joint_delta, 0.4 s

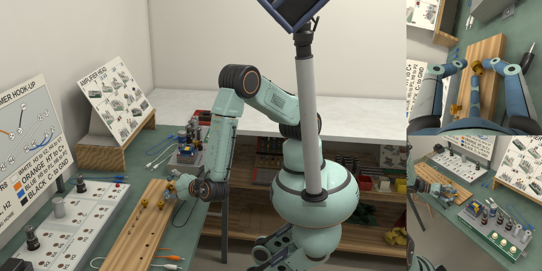R joints -59 42 114 -84 77 -20, 387 261 904, 77 -51 -38, -32 21 -92, 34, tips 0 -23 147, 22 14 147, -23 15 147. Torso joints 241. Base. Camera -87 1375 1668, 27 -86 -42, -96 -29 -1

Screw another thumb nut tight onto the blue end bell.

R494471506516496473497t500499500i499498500m502498499 B500500500
